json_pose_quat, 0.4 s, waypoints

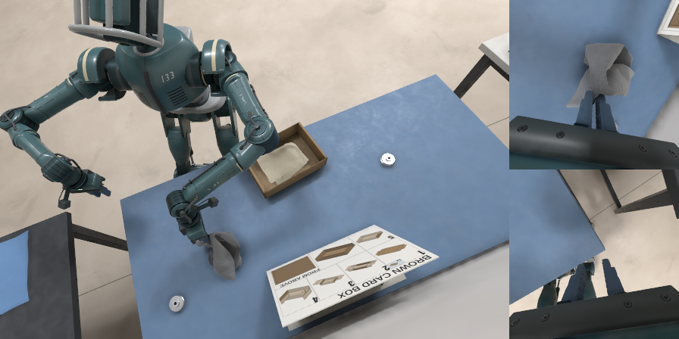R 431 -231 931, 0 0 -100, 9 -100 0, 28. L 570 161 891, 27 12 -96, 86 42 29, 8. Base. Camera 724 438 1776, -41 -12 -90, -5 99 -11
{"right": {"position": [0.431, -0.231, 0.931], "rotation": [0.001, -0.999, -0.045, -0.001], "gripper": 0.028}, "left": {"position": [0.570, 0.161, 0.891], "rotation": [0.082, 0.527, 0.837, 0.123], "gripper": 0.008}, "base": [0.000, 0.000, 0.000]}

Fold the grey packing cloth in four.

{"right": {"position": [0.431, -0.231, 0.932], "rotation": [0.001, -0.999, -0.045, -0.002]}, "left": {"position": [0.547, 0.151, 0.867], "rotation": [0.091, 0.525, 0.835, 0.134], "gripper": 0.007}}
